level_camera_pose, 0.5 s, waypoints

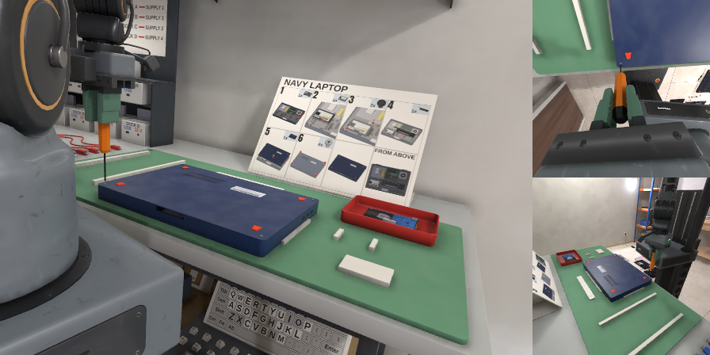R -274 94 620, 0 100 0, 93 0 -36, 18. Base. Camera 257, 3 27 96, 99 -12 0
R431524405500600500593500464018 B500500500

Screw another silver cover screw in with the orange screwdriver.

R432525405500600500600500495008
